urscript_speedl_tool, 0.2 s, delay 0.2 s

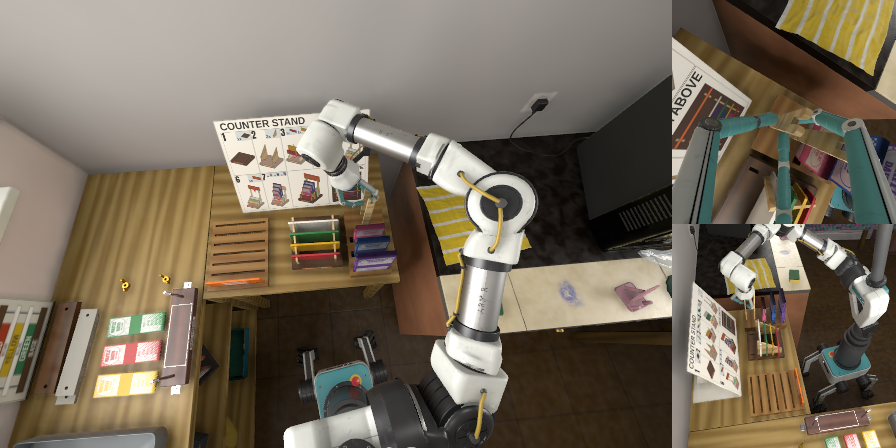R 90 733 379, 44 90 4, 9 0 -100, 20, tips 0 -16 200, 14 8 200, -14 8 200. Camera 891, 0 93 37, 100 0 0

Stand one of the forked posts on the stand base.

speedl(in_tool([0.000, -0.002, -0.004, 0.00, 0.00, 0.00]), a=5)
rq_move(255)
set_thumb([0.000, 0.017, 0.000])
set_index([-0.017, -0.009, 0.000])
set_middle([0.017, -0.010, 0.000])
